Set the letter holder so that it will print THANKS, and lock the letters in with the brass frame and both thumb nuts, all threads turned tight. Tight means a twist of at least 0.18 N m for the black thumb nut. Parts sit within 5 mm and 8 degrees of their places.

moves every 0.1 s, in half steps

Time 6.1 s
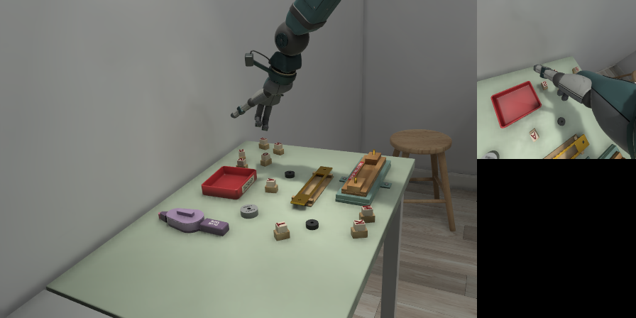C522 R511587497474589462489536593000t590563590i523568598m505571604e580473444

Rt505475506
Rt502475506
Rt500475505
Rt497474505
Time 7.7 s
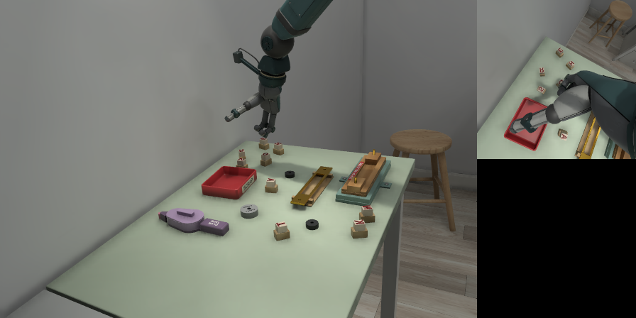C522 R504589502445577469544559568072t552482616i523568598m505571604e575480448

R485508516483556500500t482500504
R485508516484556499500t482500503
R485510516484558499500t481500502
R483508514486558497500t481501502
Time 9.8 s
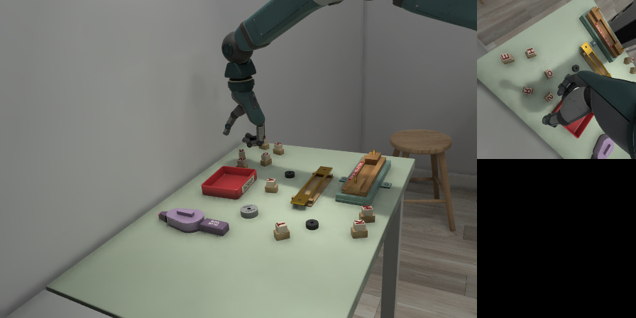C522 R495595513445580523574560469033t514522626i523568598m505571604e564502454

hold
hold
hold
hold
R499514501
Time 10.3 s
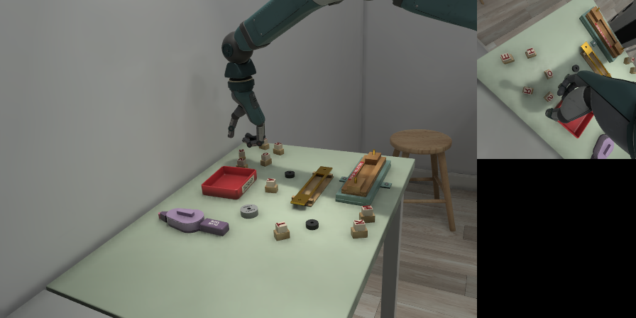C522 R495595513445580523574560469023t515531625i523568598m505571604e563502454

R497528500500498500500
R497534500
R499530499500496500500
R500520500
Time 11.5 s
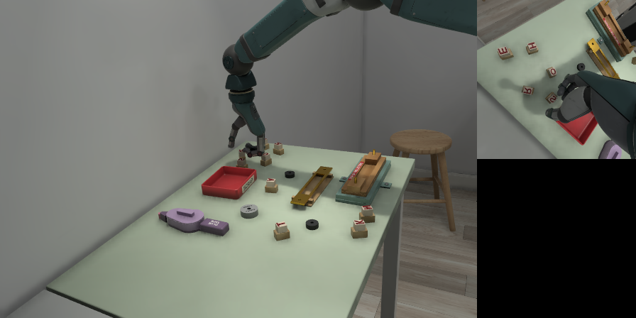C522 R494602513444580522574560470023t515531625i523568598m505571604e562506455

R500536500
R500546500
R500540500
R500528500
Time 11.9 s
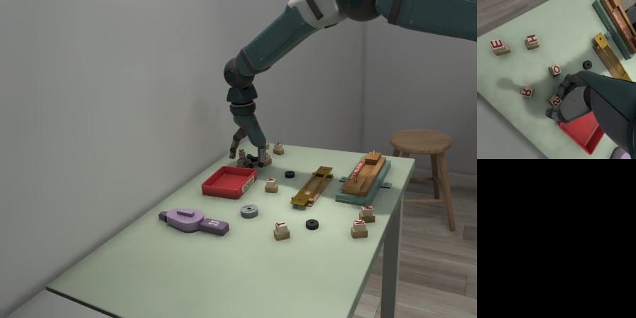C522 R494610513444580522574560470023t515531625i523568598m505571604e561511456

R500514500
hold
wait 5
Rt501514498
hold
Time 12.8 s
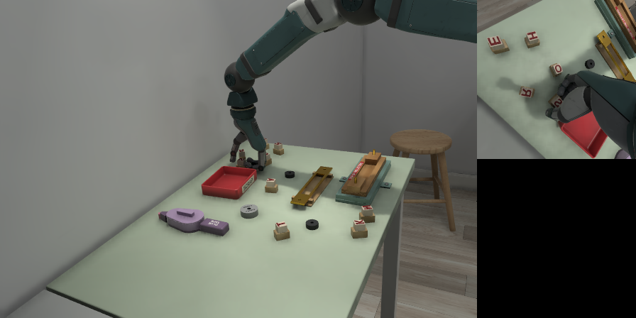C522 R494612513444580522574560470021t515534625i523568598m505571604e561512456

hold
hold
Rt501505498
Rt502506497
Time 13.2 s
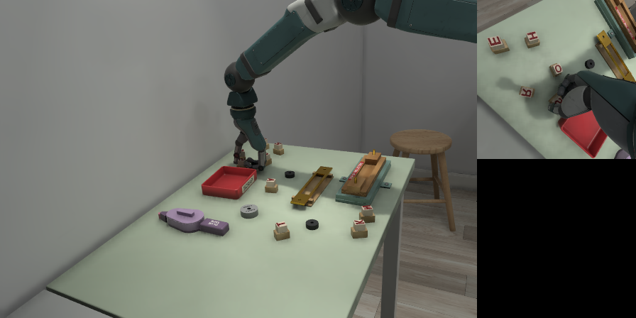C522 R494612513444580522574560470012t516543623i523569598m505571604e561512456

Rt502506497
Rt501507496
Rt501508496
Rt501510495
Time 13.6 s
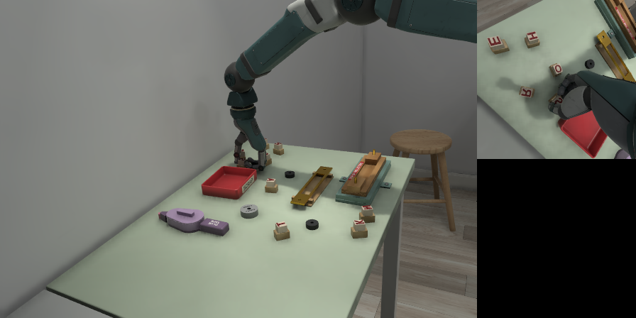C522 R494612513444580522574560470011t517544622i523569598m505571604e561512456

hold
hold
R500484500
R500464500t499501501
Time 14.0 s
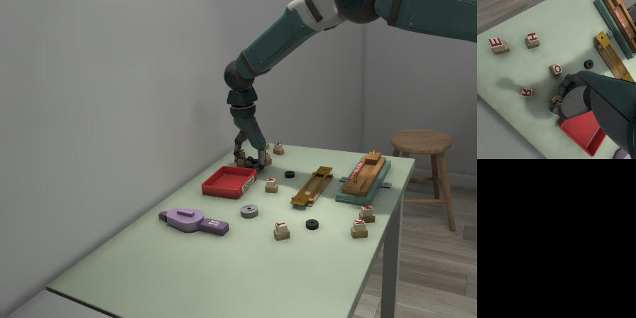C522 R494610513444580522574560470011t517545622i523570598m505572604e561511456

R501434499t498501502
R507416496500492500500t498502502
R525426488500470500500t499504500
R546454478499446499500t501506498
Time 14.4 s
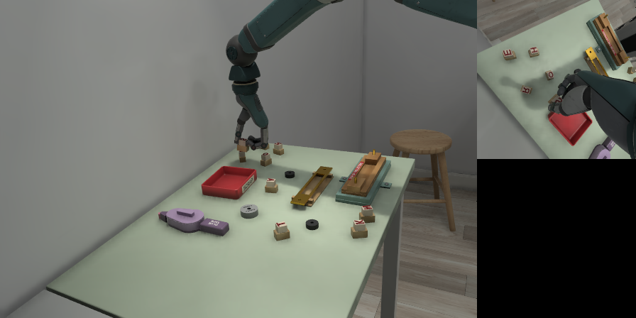C522 R498596511442580514578560481011t515544624i523568598m505572604e564500454

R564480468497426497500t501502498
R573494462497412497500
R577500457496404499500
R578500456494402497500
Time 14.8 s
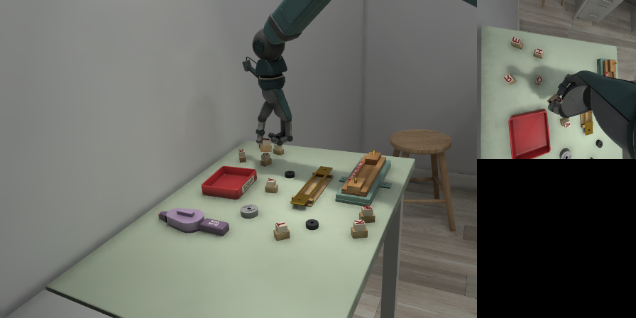C522 R513594502446580475575559530010t516545623i523568598m505571604e573486451

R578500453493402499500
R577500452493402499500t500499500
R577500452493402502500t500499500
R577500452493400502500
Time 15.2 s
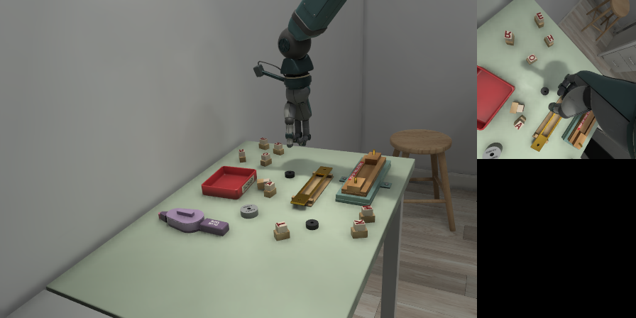C522 R530594491475579443539562569010t516545622i523568598m505571604e580478450

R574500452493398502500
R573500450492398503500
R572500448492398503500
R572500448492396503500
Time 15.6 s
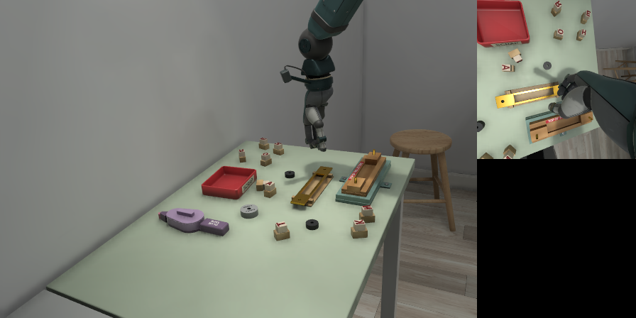C522 R547594480520575437482566573010t516545622i523568598m505571604e585472447

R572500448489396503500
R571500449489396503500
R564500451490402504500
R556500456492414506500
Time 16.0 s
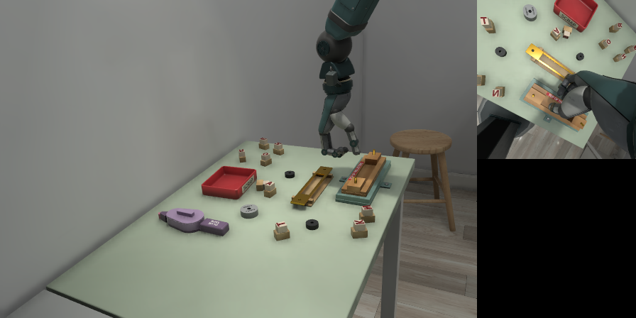C522 R563594470556573461438568539010t516545622i523568598m505571604e589467442

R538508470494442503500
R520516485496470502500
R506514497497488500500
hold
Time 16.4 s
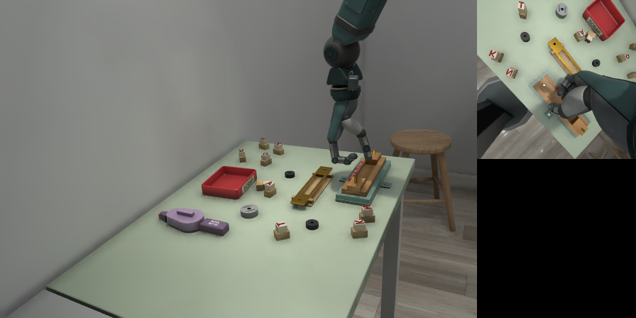C522 R567596468562573471431568523010t516545622i523568598m505571604e590466441

R500500500
hold
hold
R500500500
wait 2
Rt499487502
hold
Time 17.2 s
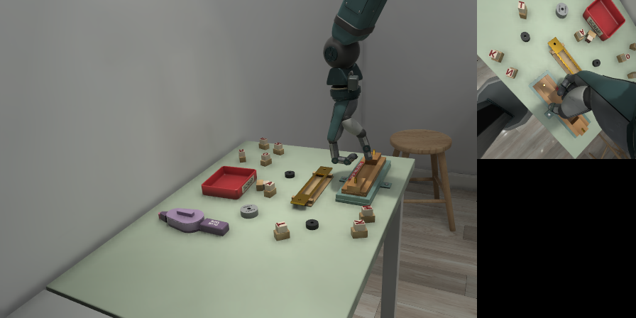C522 R567596468562573471431568523012t516543623i523568598m505571604e590466441

hold
hold
hold
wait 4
R491492497500498500500
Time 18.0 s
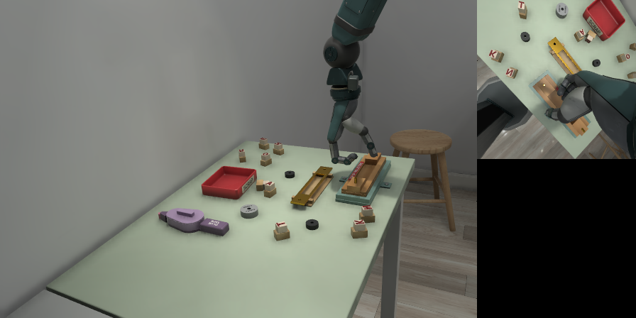C522 R567596468562573471431568523023t515532624i523568598m505571604e590466441

R480484492501492501500
R453486480503482503500
R429494468503472503500
R411500457503466503500
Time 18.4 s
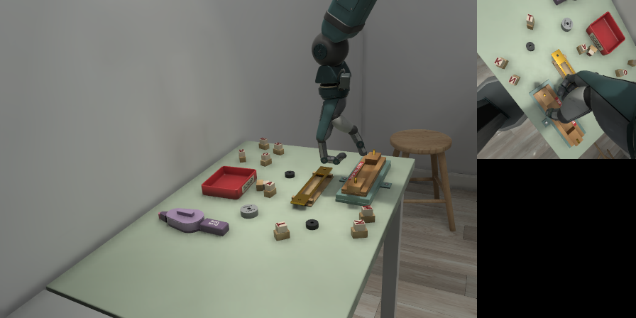C522 R558594464564574480427567516023t515532624i523568598m505571604e586466437

R408500448503464506500
R408500440503462506500
R409500433503462506500
R414500425503464506500
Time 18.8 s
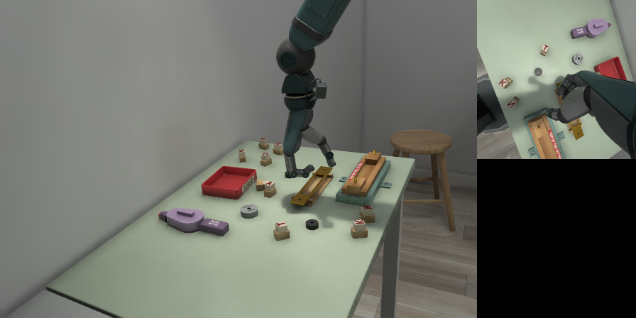C522 R539594452564577499423564497023t515532624i523568598m505571604e577468429

R418500418503464506500
R423500412503464506500
R429502412502466507500
R445504428502472504500
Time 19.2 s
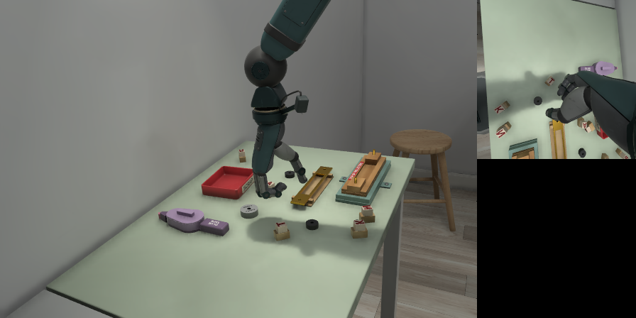C522 R522594435559579516424561478023t515532624i523568598m505571604e570471419

R464508448502480504500
R483524475
R494536492
R500534500500500500500
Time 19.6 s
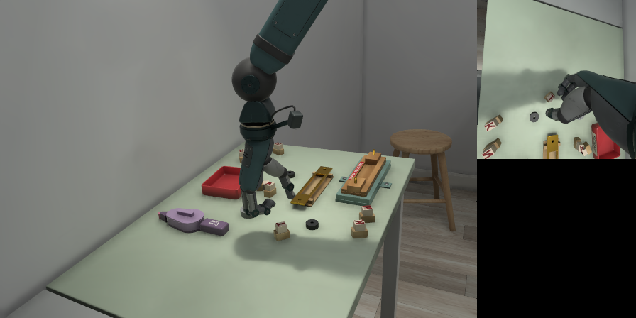C522 R517599428556580522425560471023t515532624i523568598m505571604e565474416

R500522500
hold
R500504500
hold
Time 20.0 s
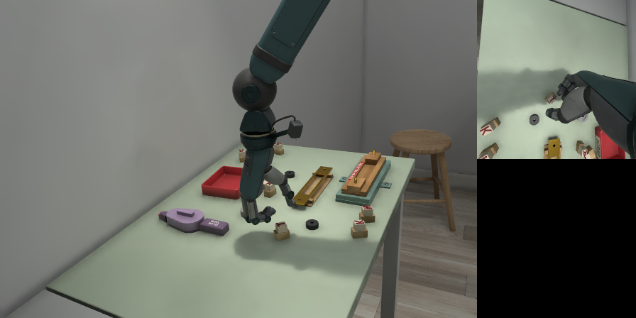C522 R517602428556580522426560471023t515532624i523568598m505571604e564475416

hold
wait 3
R503508500
R503518500
R503536500
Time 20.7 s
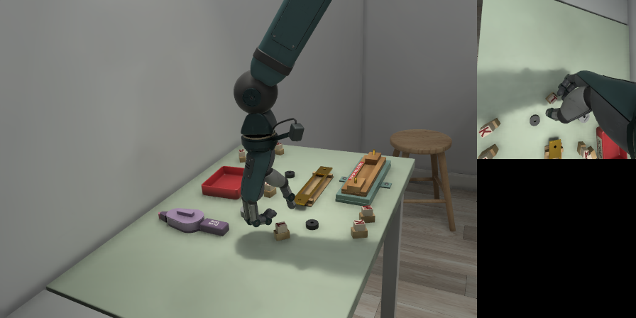C522 R517603428556580522426560471023t515532624i523568598m505571604e563476416

R501546501
R500542500
R500528500
R500514500
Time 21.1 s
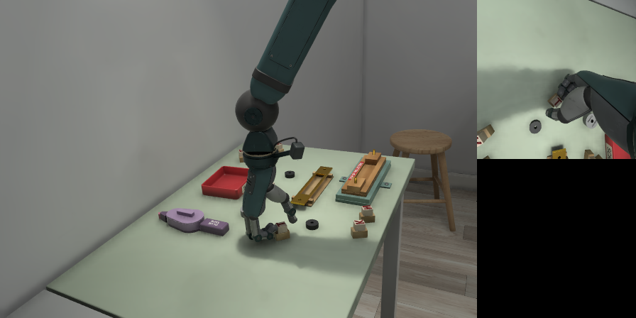C522 R517611428556580522426560471023t515532624i523568598m505571604e559481417

hold
R500500500
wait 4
Rt502515497
hold
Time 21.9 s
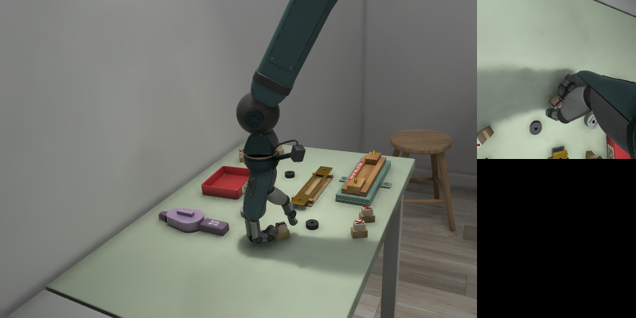C522 R517612428556580522426560471021t515534624i523568598m505571604e559481417

hold
Rt501506499
Rt501508498
Rt501511497
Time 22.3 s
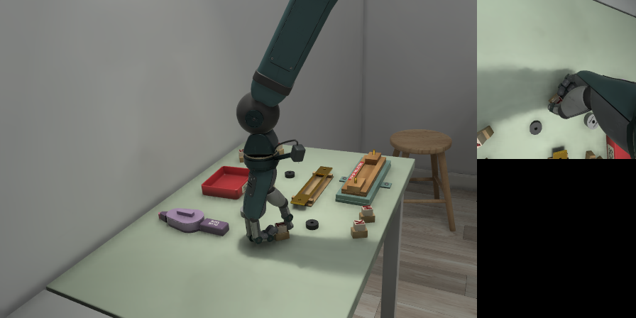C522 R517612428556580522425560471011t517544623i523569598m505571604e559481417

Rt501514495
Rt501515493
Rt500513494
Rt499511495
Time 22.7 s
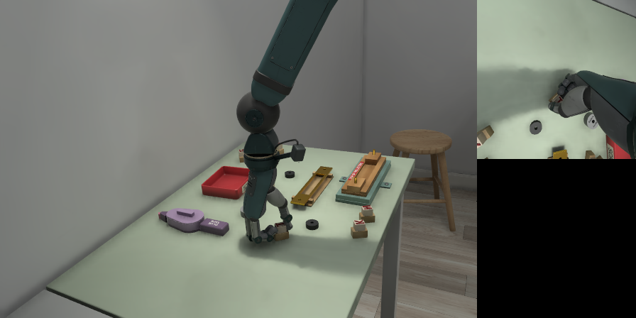C522 R517612428556580522425560471010t516546623i523570598m505572604e559481417

hold
hold
R500494500
R500486500
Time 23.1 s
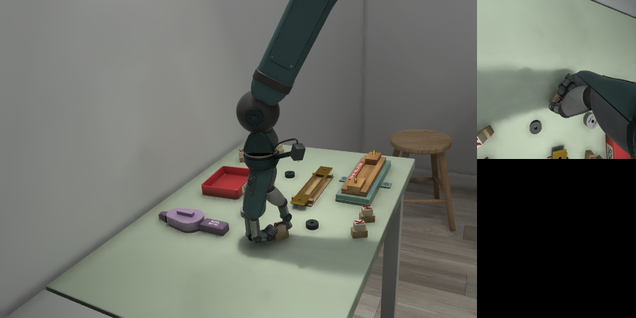C522 R517611428556580522425560471011t515546622i523570599m505573604e559481417

R500482500
R500482500
R500488500
hold
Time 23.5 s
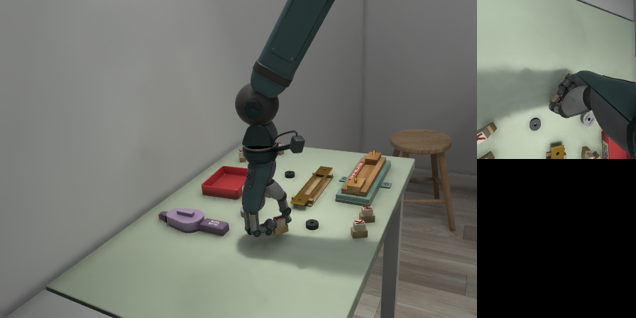C522 R517608428556580522425560471011t515546622i523570599m505573604e561479417

hold
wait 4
R500484500
R501466501
R504442510500502500500
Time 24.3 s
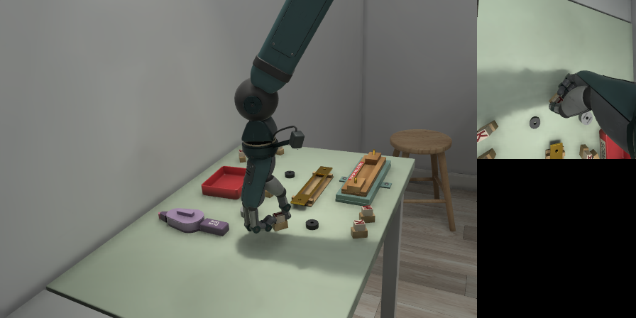C522 R517605428556580522425560471011t515546622i523570599m505573604e562477417

R510428521499506499500
R524444550500514497500
R538472581498520496500
R553492601498526496500
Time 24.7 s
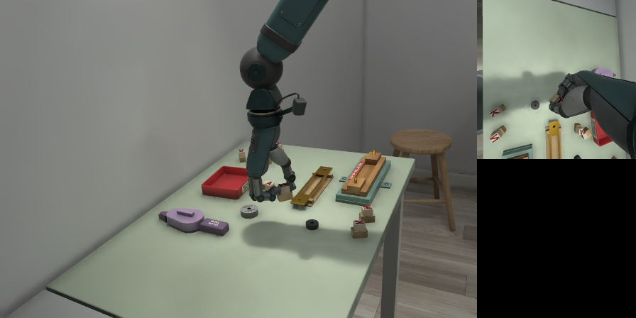C522 R522594438559579516424561478011t515546622i523570599m505573604e570471421

R562498603498528496500
R570500600498530496500
R576500597497530494500
R580500590497530494500
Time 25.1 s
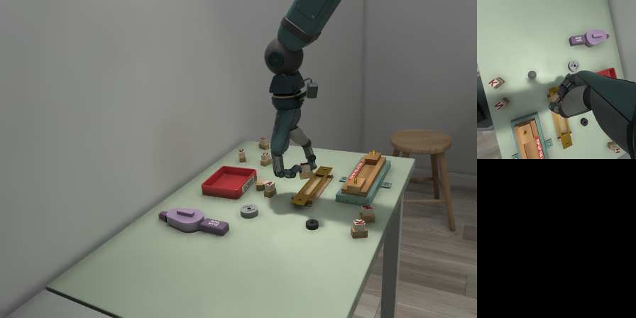C522 R537594459563577502423563493011t515546622i523570599m505573604e576470432

R585500585497530497500
R589500577497530497500
R592500572497528497500
R595500566496528496500
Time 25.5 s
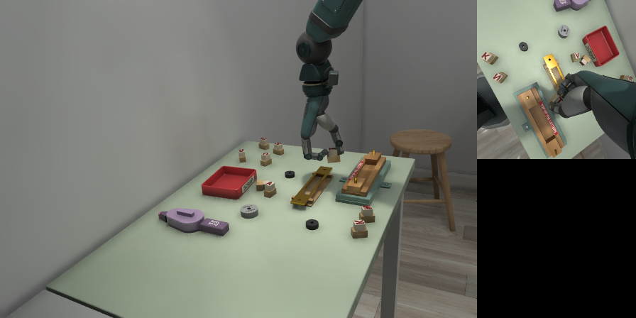C522 R555594475564576487425565508011t515546622i523570599m505573604e585469442

R597500557496530496500
R591502546497528497500
R579504537499522499500
R549510522499514499500
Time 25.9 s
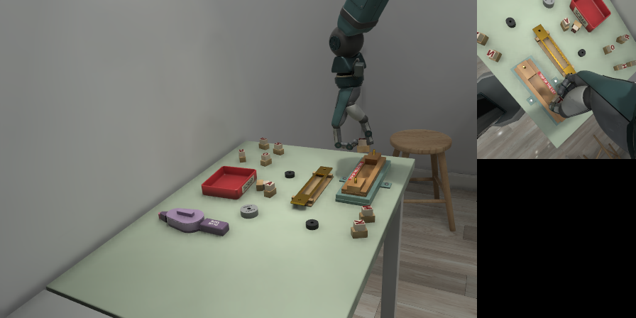C522 R572594484562574473428567520011t515546622i523570599m505573604e595469448

R523516508
R504514501500502500500
hold
hold
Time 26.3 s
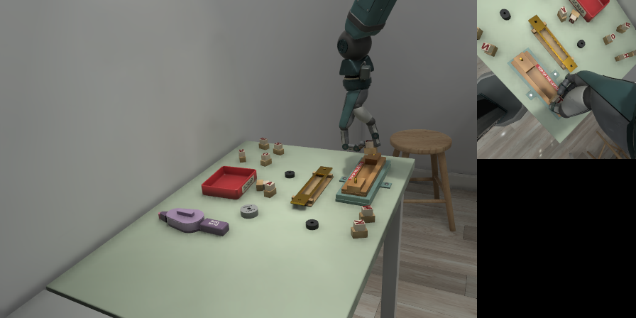C522 R577596486560574470430567523011t515546622i523570599m505573604e596470451

hold
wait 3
R500504500499504499500
R499510499499506499500
R499518499
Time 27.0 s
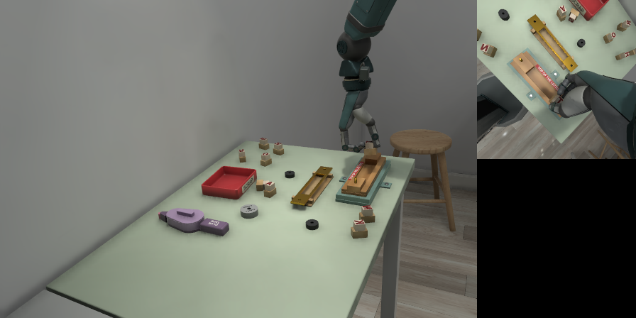C522 R577597486560573468430568524011t515546622i523570599m505573604e595470451

R500524500500502500500
R501528501500502500500
R500526503
R500520503
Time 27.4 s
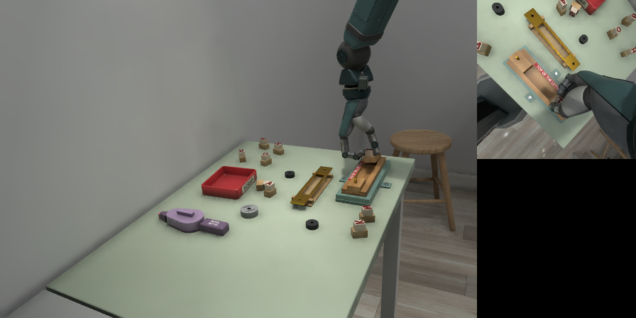C522 R577603486560573467431568525011t515546622i523570599m505573604e594473454

R502512504
R499504507
R495502509
R493502504501500501500
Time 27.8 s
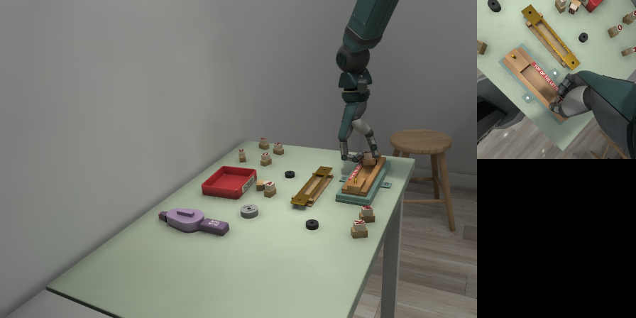C522 R577604487560573467431568525011t515546622i523570599m505573604e593475456

R496502502504500501500
R501502499513500507500t503502498
R504504496517500511500t504503498
R503504494517500511500t505505496
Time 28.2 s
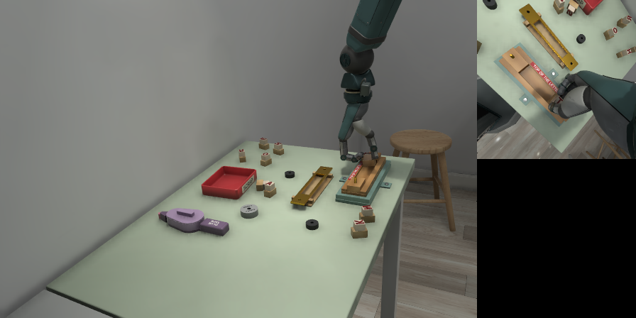C522 R577605487557578473428563530011t517544622i523569598m505571604e594473454

R503504494514500508500t504508496
R503504497510500507500t502511495
R503502497t499513495
R501502499501500501500
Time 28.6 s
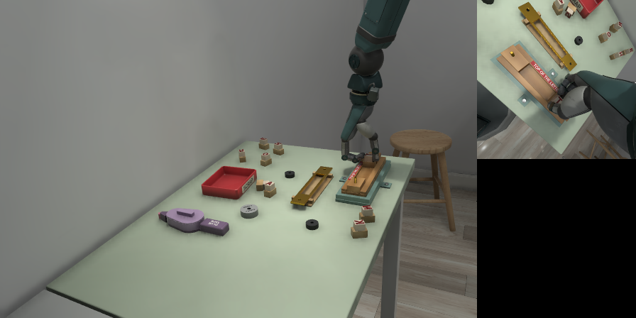C522 R577606486553582479425557535010t519545622i523569598m505571604e595471451

Rt497503500
Rt496504500
Rt495506499
Rt495493501
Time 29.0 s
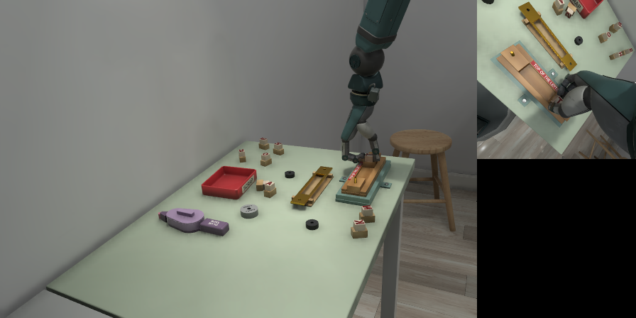C522 R577606486553582479425557535011t515544623i523569598m505571604e595470451

Rt499487500
Rt504491498i500501500
Rt503486500
Rt501494501
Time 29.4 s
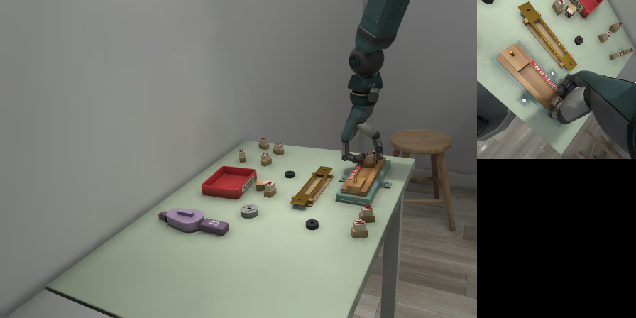C522 R577606486553582479425557535022t517533623i523569598m505571604e595471451

Rt499497502
Rt499502501
hold
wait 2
R500488500
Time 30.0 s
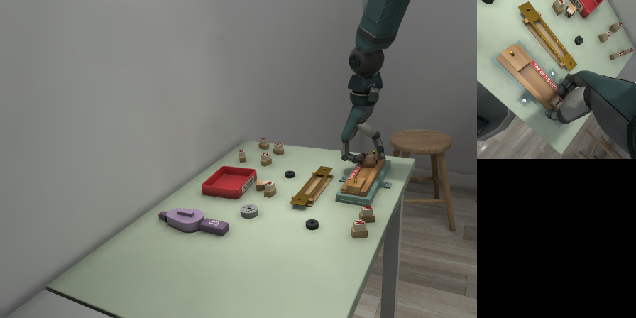C522 R577606486553582479425557535024t515531624i523569598m505571604e595471452

R499470501500504500500
R492446509500518500500
R482434519499538501500
R470454535497564503500
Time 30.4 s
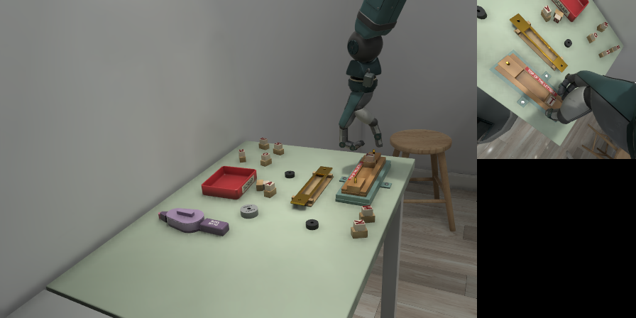C522 R576598487551582475428557541024t515531624i523569598m505571604e598466447

R460482545497586503500m500501500
R454498550497598503500
R453500552497600503500
R452500551497600503500
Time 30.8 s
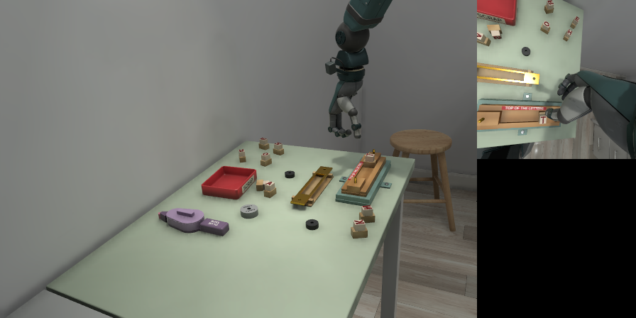C522 R565594497520582447471557577025t515531624i523569598m505572604e596470451

R452500551497600503500
R450500549497598503500
R450500549497596503500
R450500549499596501500
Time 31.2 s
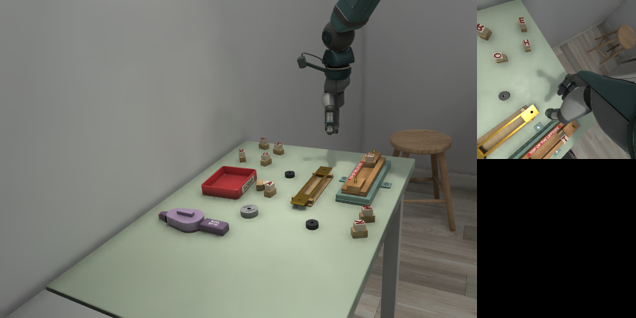C522 R553594507478581445526559576025t515531624i523569598m505572604e593475456

R450502549499596501500
R450500546499596501500
R450500546499594501500
R447500546499594501500
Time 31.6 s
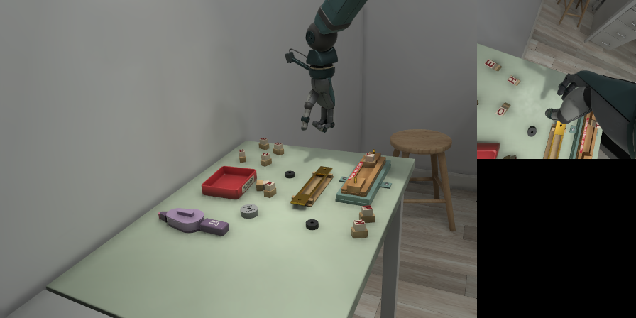C522 R541594518448580470568560542025t515531624i523569598m505572604e588481459

R447500546499594501500
R447500546499594501500
R449500545499594501500
R449500542500592500500
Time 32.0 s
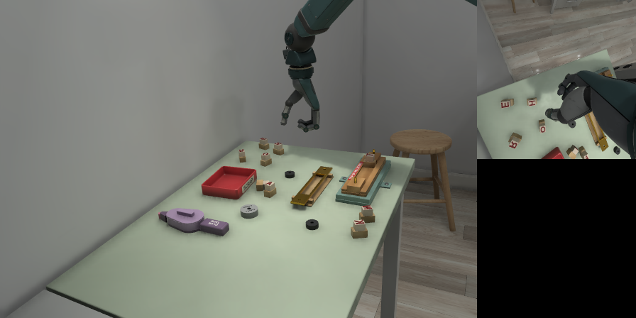C522 R531594528440580504579561496025t515531624i523569598m505572604e582489462

R448500539499586499500
R460504531500568500500
R472510523500548500500
R488522513500526500500
